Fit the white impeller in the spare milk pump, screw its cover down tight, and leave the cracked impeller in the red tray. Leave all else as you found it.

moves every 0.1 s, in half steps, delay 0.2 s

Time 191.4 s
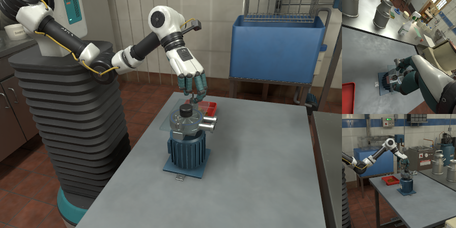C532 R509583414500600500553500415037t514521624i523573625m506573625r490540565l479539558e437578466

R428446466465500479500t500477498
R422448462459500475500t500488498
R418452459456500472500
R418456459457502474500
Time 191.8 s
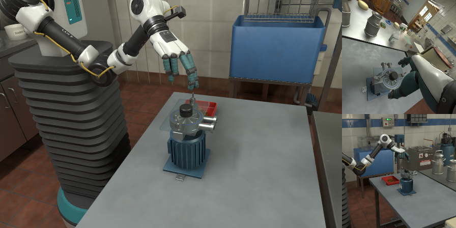C532 R499570408511598483552480417096t515491624i524604625m507603626r490540566l479539559e432583466

R418460457459502475500
R430468465468500480500
R449482476481500489500
R471492485488500494500
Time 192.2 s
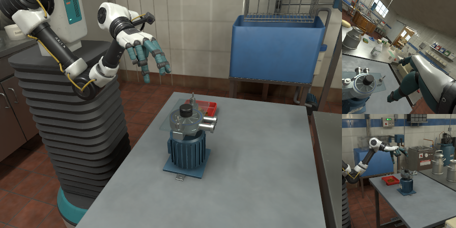C532 R482560398529584453544445429096t515488623i524606624m507607625r490540566l479539559e415595463

R486496493
hold
hold
hold
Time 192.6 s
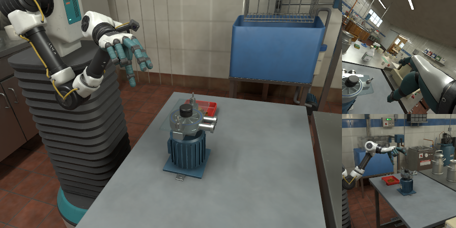C532 R474557393534576445541435435096t515488623i524606624m507607625r490540566l479539559e404599457

R499496503
hold
hold
hold
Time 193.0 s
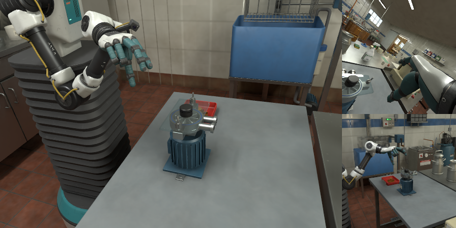C532 R474557393534577445541436435096t515488623i524606624m507607625r490540566l479539559e404599457

hold
hold
hold
hold
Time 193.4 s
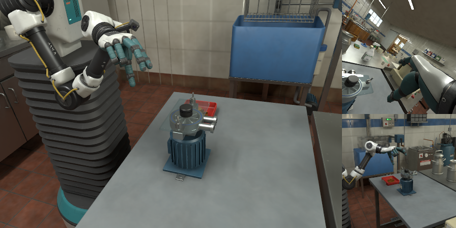C532 R474557393534577445541436435096t515488623i524606624m507607625r490540566l479539559e404599457

done
